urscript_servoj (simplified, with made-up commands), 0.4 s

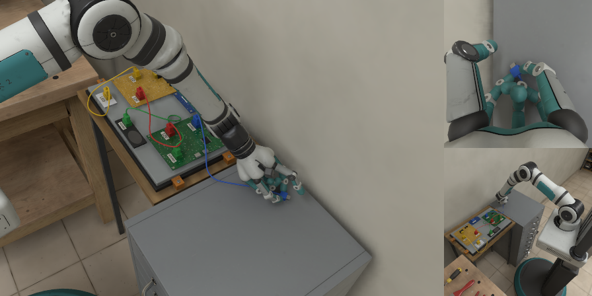R joints 12 66 83 -86 35 -44, 694 -279 12, 26 -64 -73, -21 70 -69, 55, tips 0 -66 147, 16 -4 147, -9 -15 107, 14 -18 84, -15 -3 147. Torso joints 811. Base. Camera 124 -575 853, 50 44 -74, 71 -70 6
servoj([0.2075, 1.1595, 1.4426, -1.4960, 0.6083, -0.7712])
rq_move(166)
set_thumb([0.000, -0.066, 0.147])
set_index([0.016, -0.004, 0.147])
set_middle([-0.009, -0.015, 0.107])
set_ring([0.014, -0.018, 0.084])
set_little([-0.015, -0.003, 0.147])
set_torso([0.811])
set_base([0.000, 0.000, 0.0000])

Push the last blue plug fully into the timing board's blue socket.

servoj([0.1991, 1.1237, 1.4632, -1.4615, 0.6165, -0.7818])
rq_move(164)
set_index([0.002, 0.000, 0.140])
set_middle([-0.012, -0.017, 0.096])
set_ring([0.013, -0.017, 0.093])
set_little([-0.001, -0.002, 0.140])
set_base([0.000, 0.000, 0.0001])
